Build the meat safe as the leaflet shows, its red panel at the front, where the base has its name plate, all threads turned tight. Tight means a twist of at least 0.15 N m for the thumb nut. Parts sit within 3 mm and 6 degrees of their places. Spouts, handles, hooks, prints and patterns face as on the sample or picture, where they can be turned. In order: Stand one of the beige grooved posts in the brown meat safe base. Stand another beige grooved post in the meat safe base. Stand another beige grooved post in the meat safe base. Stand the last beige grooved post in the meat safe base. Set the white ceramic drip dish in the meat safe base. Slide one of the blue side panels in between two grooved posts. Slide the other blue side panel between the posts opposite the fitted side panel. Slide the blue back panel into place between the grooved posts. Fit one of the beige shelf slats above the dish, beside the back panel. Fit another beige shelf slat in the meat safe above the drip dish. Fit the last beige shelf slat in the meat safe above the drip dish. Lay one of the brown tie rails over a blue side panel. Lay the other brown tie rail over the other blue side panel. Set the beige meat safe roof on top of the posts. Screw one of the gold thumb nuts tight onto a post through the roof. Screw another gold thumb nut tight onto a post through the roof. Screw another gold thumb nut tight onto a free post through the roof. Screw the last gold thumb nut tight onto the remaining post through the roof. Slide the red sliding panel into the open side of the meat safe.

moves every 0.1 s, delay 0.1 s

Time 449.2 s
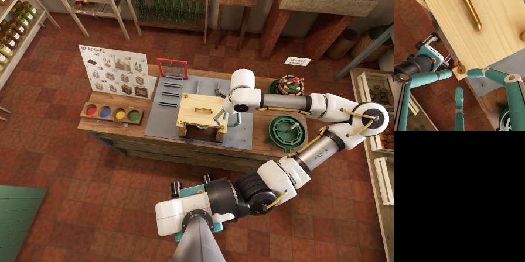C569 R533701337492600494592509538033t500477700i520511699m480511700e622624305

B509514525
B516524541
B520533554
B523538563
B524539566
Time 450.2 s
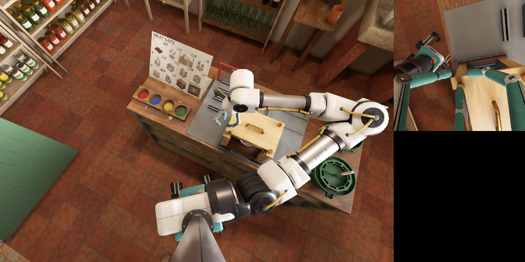C569 R534701337493600494592509538033t500477700i520511699m480511700e624623305

hold
hold
hold
hold
hold
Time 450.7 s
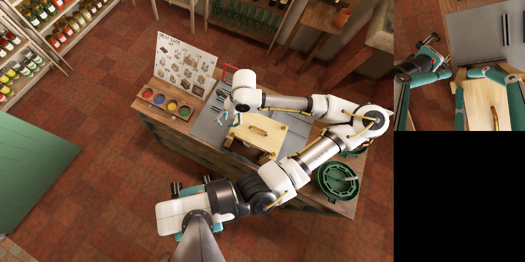C569 R534701337492599494592510538033t500477700i520511699m480511700e622625304

hold
hold
hold
hold
R501499502500496500500t500502500m501499500
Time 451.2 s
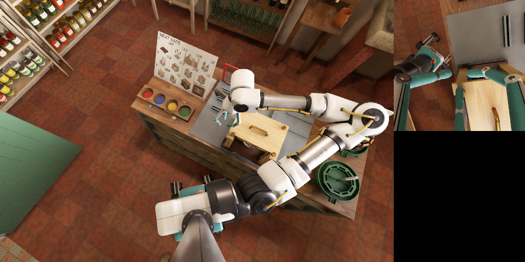C569 R533701337492600494592509538033t500477700i520511699m480511700e622624305

R502500507501491500500t500504499i497499500m504498499
R504501516502480501500t500509498i491495498m510494497
R507503525503470501500t500502500i499499500m502499500
R511505537504458502500t500497501m497502501
R514506546505448502500e496508509
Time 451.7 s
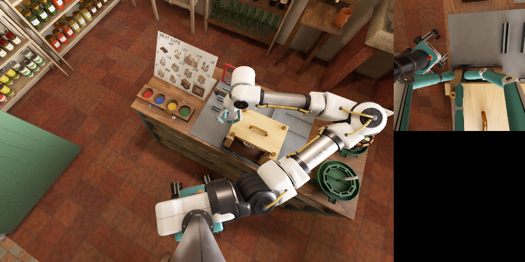C569 R534701342493600494584509553019t500484699i514508698m487507698e621625306

R516507552505440502500e493506512
R517507555506436501500
R517507556506434501500
R518507557506433501500
R518507557505433501500e487506518
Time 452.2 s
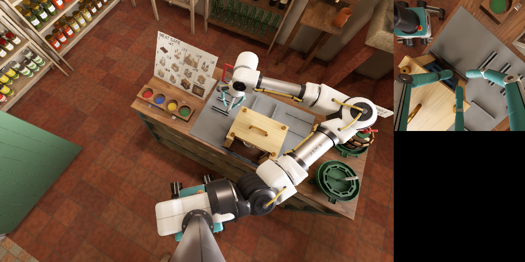C569 R540704362494600495522506597028t500479700i518510699m482510699e618627311

R518507557505433501500e485505519
R517507557505433501500e483505520
R517507557504433501500e481507522
R518507557504432501500e479508523
R518507557504432500500e477509524
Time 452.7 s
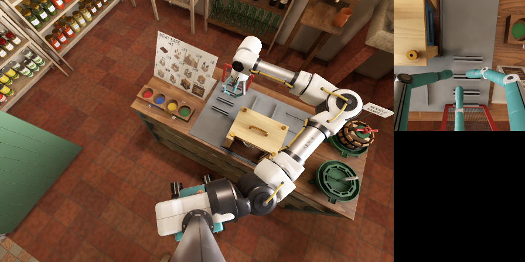C569 R547708385496600496437500578029t500479700i518510699m482510699e612629319

R518508557504432500500e474509525
R517507557504433500500e472511525
R517507557504433500500e468513528
R517507556504433500500e465513528
R517507556503434499500e459515529
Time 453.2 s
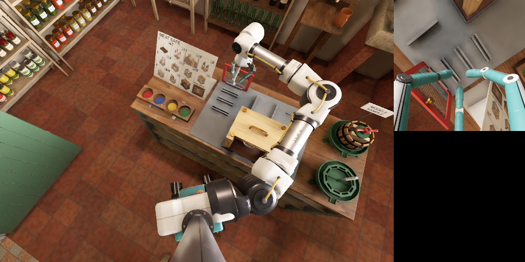C569 R554711408498600497400498498029t500479700i518510699m482510699e601632329

R517506554503436499500e455517529
R515506548503442499500e453516529
R513505540502450499500
R509503529502463499500
R506501518502474499500
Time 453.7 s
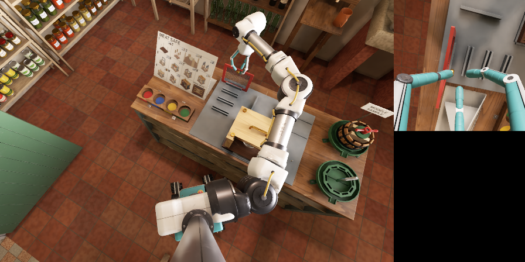C569 R561714429499600498434498425029t500479700i518510699m482510699e584638340

R503500509
hold
R500498500501497500500
hold
hold
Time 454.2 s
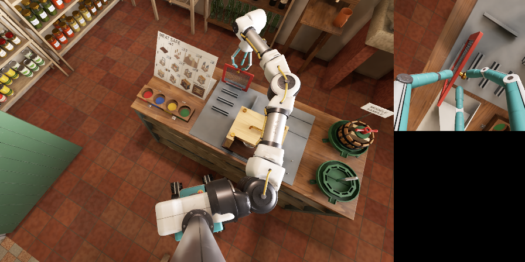C569 R563715435500600500453500412029t500479700i518510699m482510699e578640342

hold
R499503498
R499508499
R499515499
R498519499
R498519498
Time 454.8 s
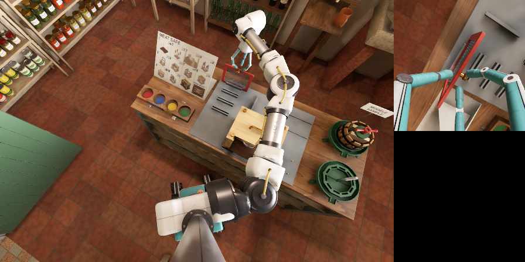C569 R563717435500600500453500412029t500479700i518510699m482510699e577641343

R499516498
R499510497
hold
hold
hold
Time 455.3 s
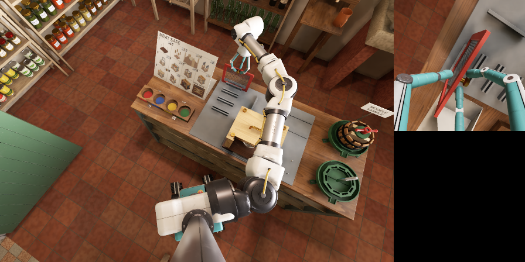C569 R563724435500600500453500411029t500479700i518510699m482510699e578644343

hold
hold
hold
R499498497
hold
hold
R499498497
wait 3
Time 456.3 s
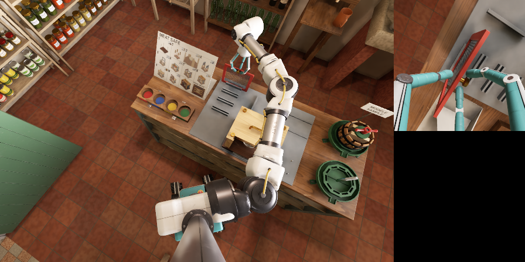C569 R563724435500600500453500412029t500479700i518510699m482510699e578644343

Rt500506500i496498500m504497500
hold
Rt500506500m504497500
Rt500506500i496498500m504498500
Rt500506500m504498500
Rt500506500i496498500m504498500
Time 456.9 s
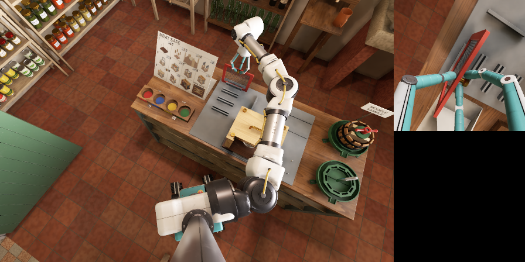C569 R563724435500600500453500412016t500487700i514508699m487507699e578644343

Rt500501500i496498501m504497500
Ri496497500m500499500
Rt500500499i495497499
Rt500507498i494497498m507496498
Rt500515495i486492494m517491493
Rt500522491i477486488m526486488
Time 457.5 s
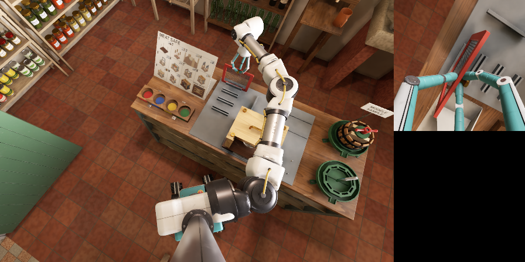C569 R563724435500600500453500412009t500490700i510506700m490506700e578644343

R499495498t500522491i474484487m526483487
R499490498
R499480498t500520492
R499470497
R499466497
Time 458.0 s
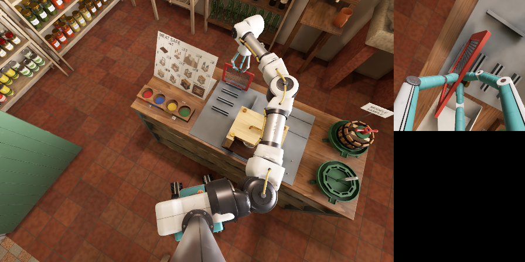C569 R563721435500600500453500412006t500492699i509506699m492506699e578644343

R499469497
R499477497
R499486498
hold
hold
